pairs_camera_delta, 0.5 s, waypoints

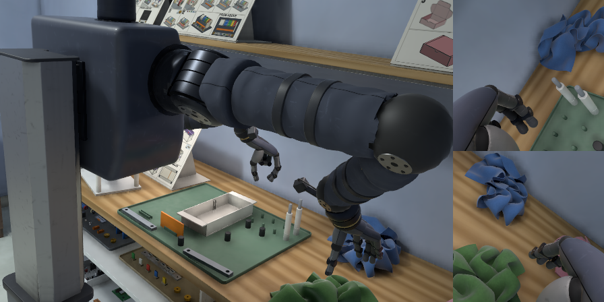R 264 244 928, -8 95 31, 78 -14 61, 96, tips 15 -12 123, 21 106 124, 4 106 125, -13 107 122, -28 104 102. L 115 80 1301, -8 94 32, -96 2 -30, 30, tips 15 -24 124, 24 -69 125, 6 -70 125, -10 -40 66, -22 -39 59. Base. Camera 653, 8 -95 -31

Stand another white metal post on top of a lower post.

R: position x=+0 y=+0 z=+0 | L: position x=+78 y=+49 z=-51 rotation rx=-1.0 ry=+10.7 rz=+3.4 thumb thumb_x=+0 thumb_y=+0 thumb_z=+0 middle middle_x=+0 middle_y=-1 middle_z=+0 ring ring_x=+0 ring_y=+0 ring_z=+0 little little_x=+0 little_y=+1 little_z=+0 | base forward=+0 left=+0 turn_left=+0.0
